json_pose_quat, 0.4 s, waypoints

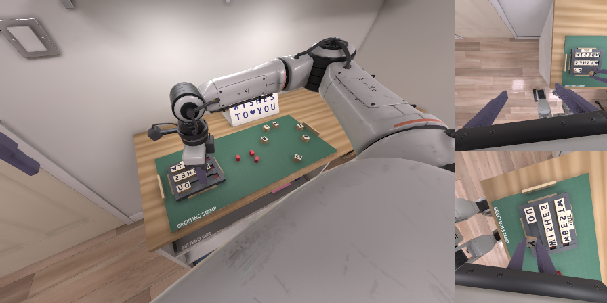R 402 -140 79, -1 0 -100, 85 -53 -1, 25. L 440 200 297, 0 0 -100, 0 -100 0, 128. Base. Camera 135 -46 493, 55 -39 -74, -58 -82 0
{"right": {"position": [0.402, -0.140, 0.079], "rotation": [0.000, -0.876, -0.483, 0.005], "gripper": 0.025}, "left": {"position": [0.440, 0.200, 0.297], "rotation": [0.000, -1.000, 0.000, 0.000], "gripper": 0.128}, "base": [0.000, 0.000, 0.000]}

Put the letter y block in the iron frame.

{"right": {"position": [0.423, -0.113, 0.072], "rotation": [0.002, -0.763, -0.647, 0.000], "gripper": 0.021}, "left": {"position": [0.440, 0.199, 0.297]}}
